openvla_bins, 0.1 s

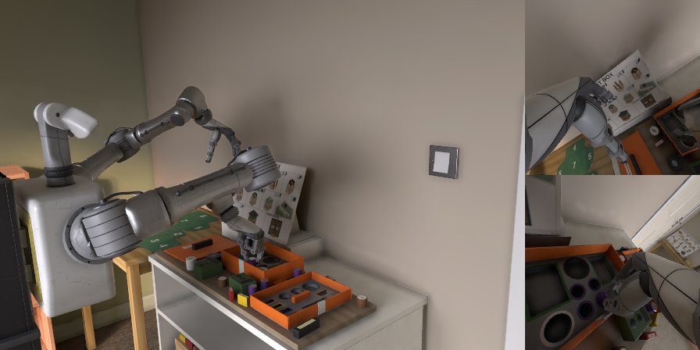R -32 268 1491, 4 98 21, 95 3 -32, 10, tips 16 32 134, 17 67 135, 7 48 68, -11 47 60. L -135 -63 1621, 4 98 21, -79 16 -59, 104, tips 9 10 133, 25 -112 135, 6 -113 135, -11 -113 131. Base. Camera 665, -4 -98 -21

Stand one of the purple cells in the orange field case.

128 128 127 128 128 128 0 128 128 128 128 128 128 128 128 128 128 128 128 128 128 128 128 128 128 255 128 128 128 128 128 128 128 128 128 128 128 128 128 128 128
